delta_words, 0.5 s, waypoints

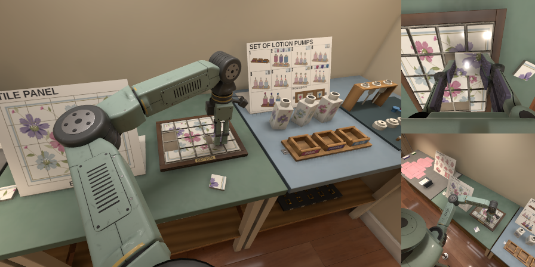R 65 452 486, 0 100 -1, 18 -1 -98, 47. Base. Camera 512, 0 68 74, 100 0 0

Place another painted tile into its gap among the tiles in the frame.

R left 18 down 11 away 25 tipaway 1 ccw 3 close 4 B500500500
